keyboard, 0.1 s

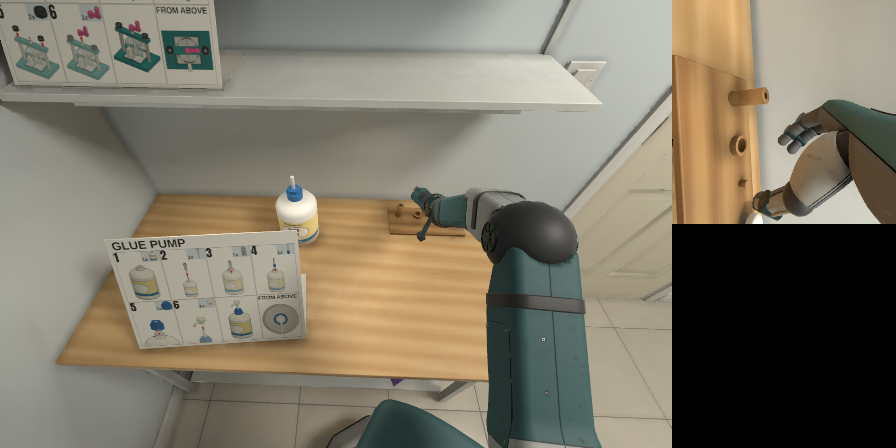R 298 697 654, 48 79 38, -49 -11 86, 60, tips 15 9 124, 21 85 125, 4 84 125. Base. Head 34 50. Camera 779, 0 77 64, 100 0 0

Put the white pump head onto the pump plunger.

> d18 f6 w2 q1 l3 x1
